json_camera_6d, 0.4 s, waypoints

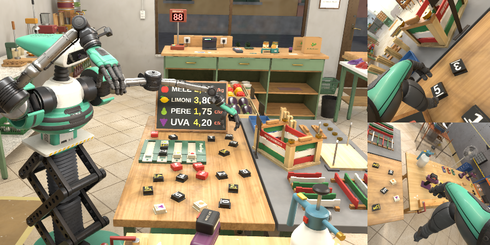R -246 -118 1209, -2 94 35, 82 21 -54, 96, tips 15 -12 123, 21 106 124, 4 106 125, -13 107 122, -28 104 102. L 251 27 1977, -1 94 34, -97 -9 23, 50, tips 15 -14 124, 24 -79 125, 6 -79 125, -10 -40 66, -21 -39 60. Base. Camera 775, 2 -94 -35
{"right": {"position": [-0.246, -0.118, 1.209], "rotation": [0.578, -0.274, 0.769, 0.816, 0.215, -0.536], "gripper": 0.096, "thumb": [0.015, -0.012, 0.123], "index": [0.021, 0.106, 0.124], "middle": [0.004, 0.106, 0.125], "ring": [-0.013, 0.107, 0.122], "little": [-0.028, 0.104, 0.102]}, "left": {"position": [0.251, 0.027, 1.977], "rotation": [-0.245, 0.323, -0.914, -0.969, -0.089, 0.228], "gripper": 0.050, "thumb": [0.015, -0.014, 0.124], "index": [0.024, -0.079, 0.125], "middle": [0.006, -0.079, 0.125], "ring": [-0.010, -0.040, 0.066], "little": [-0.021, -0.039, 0.060]}, "base": [0.000, 0.000, 0.000]}

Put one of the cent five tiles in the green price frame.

{"right": {"position": [-0.247, -0.118, 1.209], "rotation": [0.578, -0.275, 0.768, 0.816, 0.213, -0.538], "gripper": 0.096, "thumb": [0.015, -0.012, 0.123], "index": [0.021, 0.106, 0.124], "middle": [0.004, 0.106, 0.125], "ring": [-0.013, 0.107, 0.122], "little": [-0.028, 0.104, 0.102]}, "left": {"position": [0.252, 0.061, 1.988], "rotation": [-0.245, 0.323, -0.914, -0.969, -0.089, 0.229], "gripper": 0.046, "thumb": [0.015, -0.018, 0.124], "index": [0.024, -0.076, 0.125], "middle": [0.006, -0.077, 0.125], "ring": [-0.010, -0.041, 0.066], "little": [-0.021, -0.039, 0.059]}, "base": [0.000, 0.000, -0.001]}
